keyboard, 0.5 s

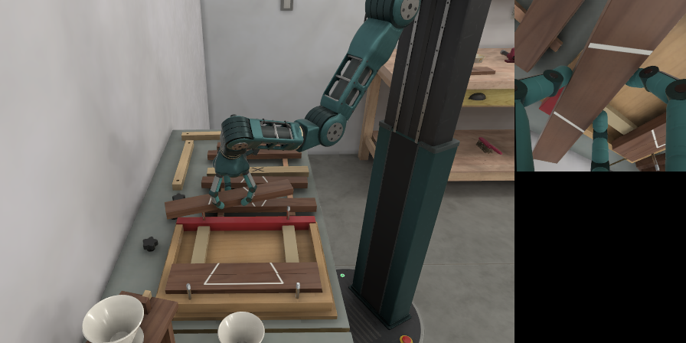R -76 618 880, -3 100 -1, 27 0 -96, 59, tips 0 -41 152, 31 18 152, -32 18 152. Base. Camera 739, 0 52 86, 100 1 0

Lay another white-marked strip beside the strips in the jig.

> d24 f31 s104 k2 e9 x15
